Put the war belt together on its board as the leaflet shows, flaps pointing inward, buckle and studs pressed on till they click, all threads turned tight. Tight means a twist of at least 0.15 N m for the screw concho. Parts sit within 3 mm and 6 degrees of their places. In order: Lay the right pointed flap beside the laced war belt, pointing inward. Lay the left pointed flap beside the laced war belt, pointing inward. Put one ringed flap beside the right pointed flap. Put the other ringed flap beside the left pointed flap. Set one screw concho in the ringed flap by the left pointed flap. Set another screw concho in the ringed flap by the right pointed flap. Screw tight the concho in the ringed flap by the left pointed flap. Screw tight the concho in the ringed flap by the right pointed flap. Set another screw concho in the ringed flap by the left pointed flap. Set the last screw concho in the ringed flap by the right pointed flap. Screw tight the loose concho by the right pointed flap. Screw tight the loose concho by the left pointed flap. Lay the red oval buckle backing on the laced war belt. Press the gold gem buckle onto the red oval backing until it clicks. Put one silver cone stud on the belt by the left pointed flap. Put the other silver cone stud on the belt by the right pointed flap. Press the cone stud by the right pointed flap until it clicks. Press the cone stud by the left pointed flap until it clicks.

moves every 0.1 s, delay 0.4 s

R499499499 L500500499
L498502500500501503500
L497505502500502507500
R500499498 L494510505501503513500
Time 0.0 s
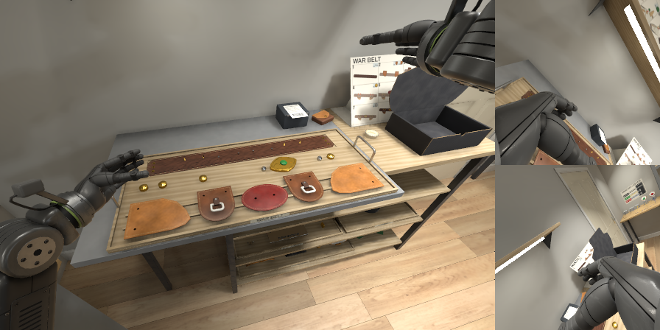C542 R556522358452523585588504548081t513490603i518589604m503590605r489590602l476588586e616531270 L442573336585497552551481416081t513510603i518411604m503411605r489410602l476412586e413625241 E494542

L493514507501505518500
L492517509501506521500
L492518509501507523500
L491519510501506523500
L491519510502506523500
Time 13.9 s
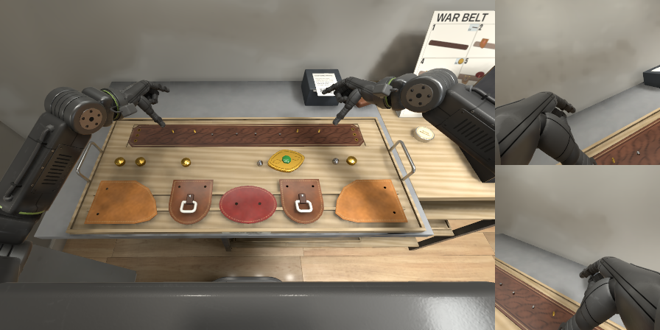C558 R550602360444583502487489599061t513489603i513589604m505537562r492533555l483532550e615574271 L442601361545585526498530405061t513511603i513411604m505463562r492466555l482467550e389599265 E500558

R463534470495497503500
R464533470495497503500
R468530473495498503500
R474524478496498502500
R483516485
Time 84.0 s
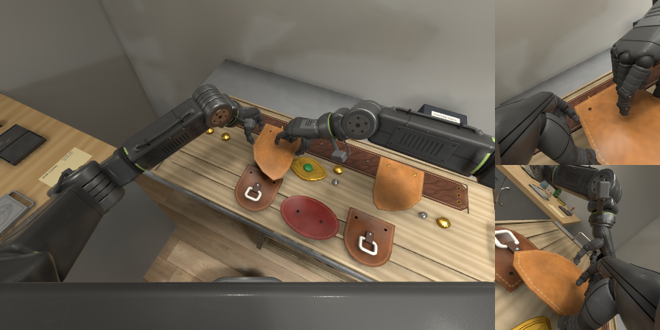C558 R524622343480598507411479540033t513508604i513571605m505537562r492534555l483532550e609571284 L503624356528595487455501411030t513490604i513432606m505463562r492466556l482467550e420597297 E500558

R495499506 L501500503
R494500512 L499501510
R492501521 L497501519501500500500
R491502526 L496502525
R490503530502500501500 L495502528
R490503531 L495503529501500499500
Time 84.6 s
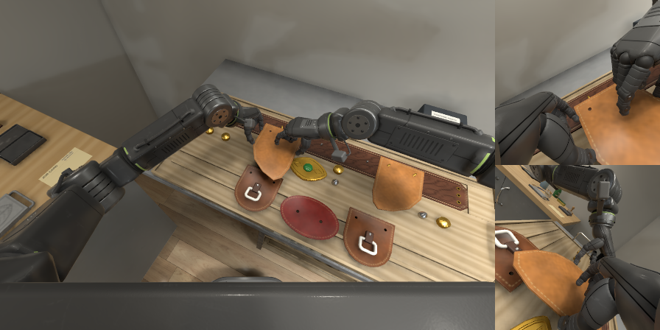C558 R524623344480598507411479540033t512508604i513571605m505537562r492534555l483532550e608571285 L503624357528595486455500411030t513490604i512432605m505463562r492466556l482467550e421596298 E500558

R490503531 L495502528
R490503529502500500500 L495503527502500499500
R491506524 L496506522
R492510517 L498510515
R494511510t501517498 L500511508i502501499
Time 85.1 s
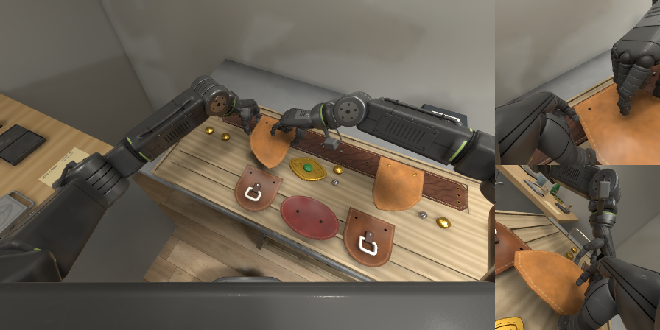C558 R522624355479598508411478539032t512509605i513571605m505537562r492534555l483532550e601574291 L501626368528595487455501411030t513489604i513432605m505463562r492466556l482467550e424593301 E500558

R496510504 L501510502t508500500
L502507499
R497502500
Rt501516498 Lt507499500i501500501
hold
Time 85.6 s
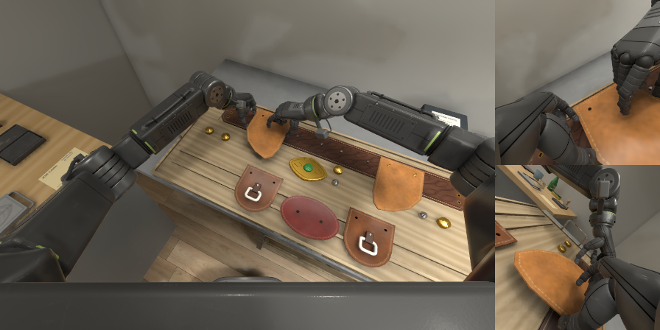C558 R520628363480598509411478539032t512509605i513571605m505537562r492534555l483532550e596577295 L499629376528595488455502411029t513489604i513432605m505463562r492466556l482467550e428592302 E500558

hold
Rt501515499
Lt506500500
R497500499 L503501497i500501500
R497501498500501501500 L503503497499500500500
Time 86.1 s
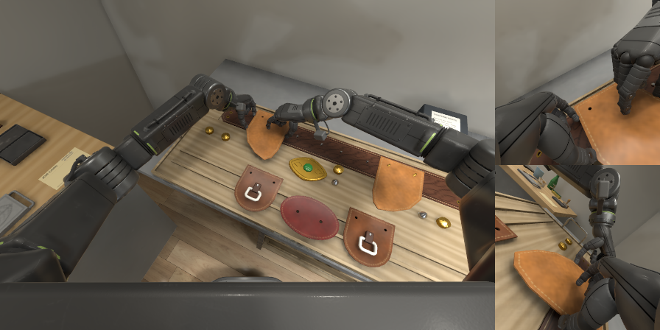C558 R520629363480598509411478539032t512509605i513571605m505537562r492534555l483532550e596578295 L498631377528595489455503411030t514489604i513432605m505463562r492466556l482467550e428593302 E500558

R497503499t501515498 L503504497
R497503499t501514498 L503504497t506499500
R497503499500500500500 L503504497i501500501
R497503499t501511499i500502500 L502504497t506502500i501497501
R499502498t501507500i500505500 L500502499t506504500i501495500
R502500497t500506500 L497501500t506505500i501495500
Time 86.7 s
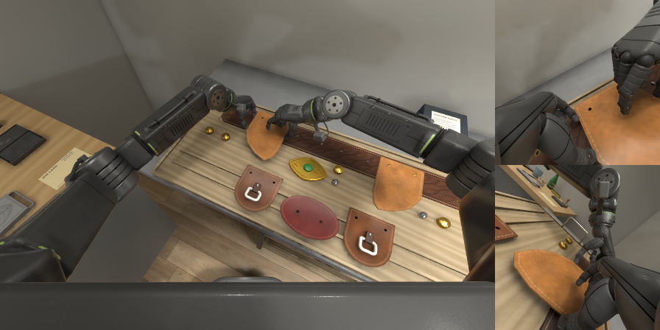C558 R520630363480597509411478540032t513509605i513571605m505537562r492534555l483532550e596578295 L499632377528595488455502411030t513490604i512432605m505463562r492466556l482467550e428593302 E500558

R505498495t500505500 L495499501i501495500
R506497494t500504500e505496498 L492497502t505504500
R505497495t500501500 Lt502503500i500499500
Rt500495500 Lt498501500i499501499
Rt500492500 L498499500t495499500
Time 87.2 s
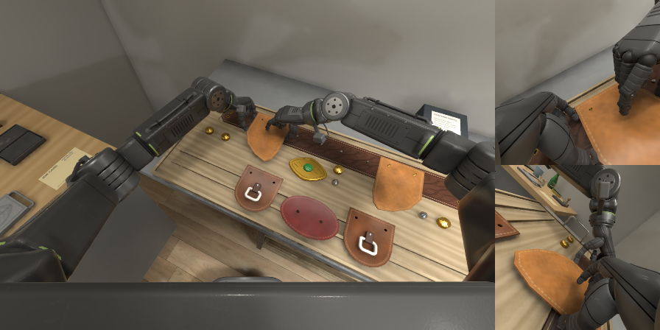C558 R521631362480598509411478540033t513510605i513575605m505537562r492534555l483532550e596578294 L498633377528595488455502411036t516493604i513427606m505463562r492466556l482467550e428593302 E500558

Rt500492500 Lt495498500i500501500
hold
Rt500497500
R499496499 L499494498
R499490499 L499485498
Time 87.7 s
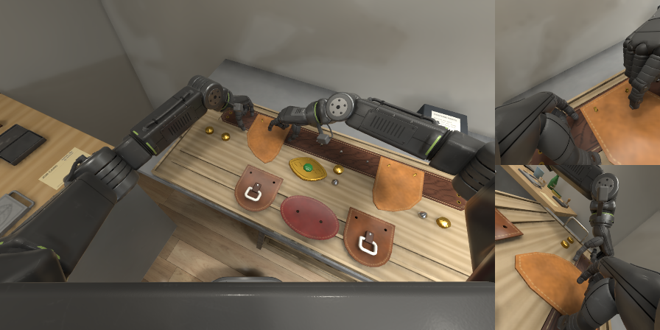C558 R522631362480597509411478540038t513506605i513576605m505537562r492534555l483532550e598577293 L497632378528595488455502411037t514494604i513427605m505463562r492466556l482467550e428593302 E500558

R500482496500499500500t500495500i500505500 L496475492501503500500t500506500i500494500
R501476490500498499500 L491469482502508501500t500508500i500492500
R502476481499496498500 L485471469503513502500
R504480471499494497500 L479479457504518503500e461497487
R505486463499492496500 L476487449505521504500e457498481
